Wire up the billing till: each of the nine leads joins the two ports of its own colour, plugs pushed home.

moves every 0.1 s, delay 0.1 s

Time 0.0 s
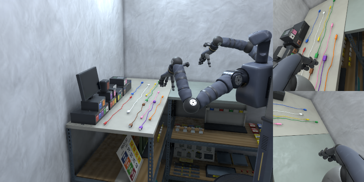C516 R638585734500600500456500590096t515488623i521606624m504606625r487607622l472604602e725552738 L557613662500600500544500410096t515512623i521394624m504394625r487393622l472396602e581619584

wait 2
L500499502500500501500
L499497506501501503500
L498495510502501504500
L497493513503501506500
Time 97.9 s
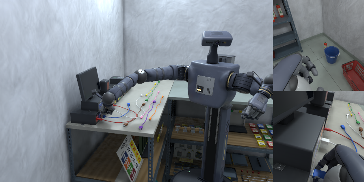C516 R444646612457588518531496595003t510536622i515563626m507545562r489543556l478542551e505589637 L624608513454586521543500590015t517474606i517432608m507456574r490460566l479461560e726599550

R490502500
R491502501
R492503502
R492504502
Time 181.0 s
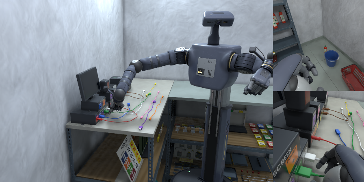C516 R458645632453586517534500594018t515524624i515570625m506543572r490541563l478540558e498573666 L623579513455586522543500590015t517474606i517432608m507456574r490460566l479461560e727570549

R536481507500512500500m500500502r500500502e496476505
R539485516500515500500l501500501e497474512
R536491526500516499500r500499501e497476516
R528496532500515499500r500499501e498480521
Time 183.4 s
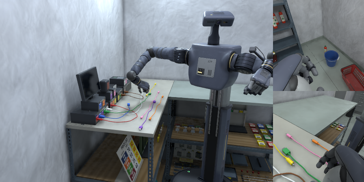C516 R515638718497587550600500506018t515524624i515571625m506543574r490540566l479540559e533560743 L623578513454586522543500590015t517474606i517432608m507456574r490460566l479461560e727569550

R518500537500513500500e528483515
R517500537500512501500
R516500535500511500500
R510500521500507500500
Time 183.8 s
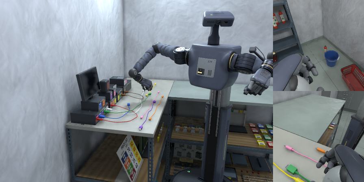C516 R524638735507586550599500486018t515524624i515571625m506543574r490540566l479540559e545553750 L624579513455586522543500590015t517474606i517432608m507456574r490460566l479461560e727569550

R503500507
R500500500
hold
hold
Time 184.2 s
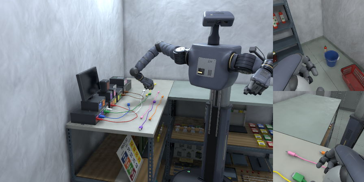C516 R526638741510586549598500480018t515524624i515571625m506543574r490540566l479540559e549551751 L623579513455586522543500590015t517474606i517432608m507456574r490460566l479461560e727569550

hold
R502505513500504500500
R504510525500507500500
R504514527500507500500
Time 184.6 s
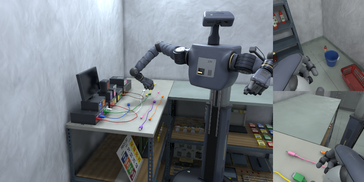C516 R527639743511586549598500478018t515524624i515571625m506543574r490540566l479540559e549551752 L624579513454586522543500590015t517474606i517432608m507456574r490460566l479461560e727569550

R503516523500506500500e501505501
R502520514500504500500
R500522504
R500518500
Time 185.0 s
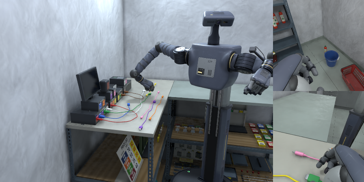C516 R528646752516586548595500469018t515524624i515571625m506543574r490540566l479540559e549553752 L624578513454586522543500590015t517474606i517432608m507456574r490460566l479461560e727569550

R500513499
R500507499
R500502500
hold
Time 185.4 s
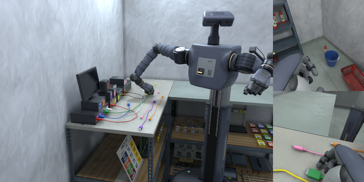C516 R528652752516586548595500469018t515524624i515571625m506543574r490540566l479540559e544555750 L623579513454586522543500590015t517474606i517432608m507456574r490460566l479461560e727569550

hold
Ri500498500
Rt500504500i500495500
hold
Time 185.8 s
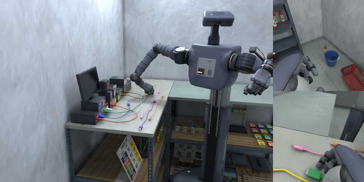C516 R528652752515586548595500469018t515524624i515570625m506543574r490540566l479540559e545555750 L623579513454586522543500590015t517474606i517432608m507456574r490460566l479461560e727569550

Ri500495500
Rt499503500i500495500
Rt499503500i500495500
Rt499503500i500494500
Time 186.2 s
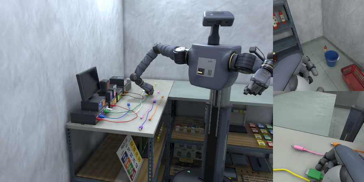C516 R528652752515586548595500469012t516527624i515565626m506543574r490540566l479540559e545555750 L624579513454586522543500590015t517474606i517432608m507456574r490460566l479461560e727569550

Rt500504500i501494500
Rt500504500
R500500500t500505499i501494498
Rt501511497i502488496m500500497r500500497l500500498
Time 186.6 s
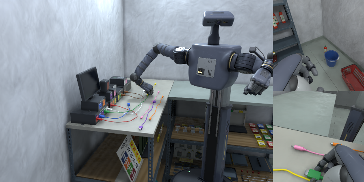C516 R528652752515586548595500469008t515529625i516560626m506543574r490540566l479540559e545555750 L624579513454586522543500590015t517474606i517432608m507456574r490460566l479461560e727569550

Rt501517495i502483494
Rm500500497r500500497l501500497
R500495500m500500497r500500497
R499488499500498500500m500500497l501501498
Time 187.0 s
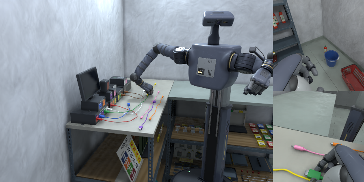C516 R528652752515586548595500469006t515530624i516559626m506543571r490540563l479540557e545555750 L623579513454586522543500590015t517474606i517432608m507456574r490460566l479461560e727569550

R497481496499493500500m500500497r500500497l500500498e510496504
R495475492500486499500e511494504
R492474489500482499500m500500497r500501497l500500498
R490477488500481500500
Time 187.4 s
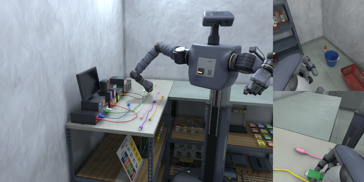C516 R526643750509587549599499484006t515530624i516559626m506544568r490540560l479540554e549551752 L624579514455586522543500590015t517474606i517432608m507456574r490460566l479461560e727569550

R487484485500481500500
R485490483500482499500m500500497r500501498l500501498
R483495481500482499500
R481498479500481500500
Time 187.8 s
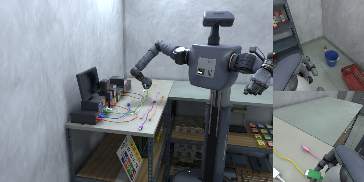C516 R521636744496587549600499509006t515530624i516559626m507544566r490541558l479540553e547550751 L624579513454586522543500590015t517474606i517432608m507456574r490460566l479461560e727569550

R480500478500481500500m500501498r500501499l500501499e482508492
R481501478500482499500e481509491
R481500478500482500500e482506491
R480500478500481500500e483506490 Le500503500
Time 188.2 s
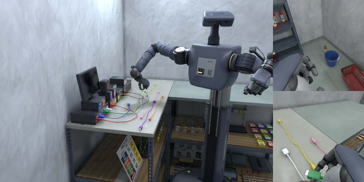C516 R512636734483587546593498537007t515530624i516559626m507545563r490542556l478542551e540553747 L624579513454586522543500590015t517474606i517432608m507456574r490460566l479461560e727569550

R480500479500481500500
R481500479500481500500
R481500479500482500500
R480500479500482500500
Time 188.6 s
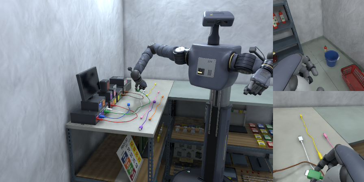C516 R502636724471587539578498562007t515530624i516559626m507545562r490542556l478542551e532555743 L623579513454586522543500590015t517474606i517432608m507456574r490460566l479461560e727569550

R480501480501481500500
R480503482501481500500
R481509488500481500500
R482515496500481500500
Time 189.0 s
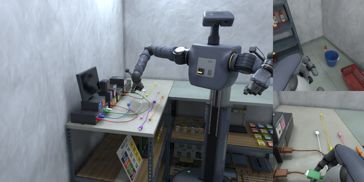C516 R492637714460587529554497584007t515530624i516559626m507545562r490542556l478542551e525558738 L623579513454586522543500590015t517474606i517432608m507456574r490460566l479461560e727569550

R481518502500483499500
R478518505500485500500
R477513506500490500500
R479506506
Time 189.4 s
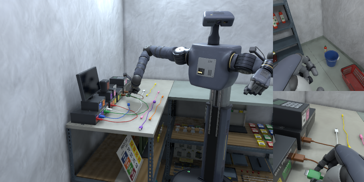C516 R484644714455587519534497594007t515530624i516559626m507545562r490542556l478542551e524558737 L624579513454586522543500590015t517474606i517432608m507456574r490460566l479461560e727569550

R486502504
R494500502
hold
hold
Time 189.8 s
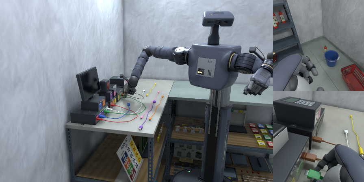C516 R477646716455587518531497595007t515530624i516559626m507545562r490542556l478542551e523559736 L623579513454586522543500590015t517474606i517432608m507456574r490460566l479461560e727569550

R499500501499500500500
R496501502
R494501502499500500500
R494500501
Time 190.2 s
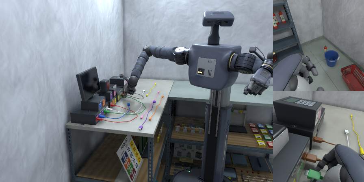C516 R476646717455587517531498595007t515530624i516559626m507545562r490542556l478542551e524558736 L624579513454586522543500590015t517474606i517432608m507456574r490460566l479461560e727569550

R494500501
R494500501
R495500501
R495500501
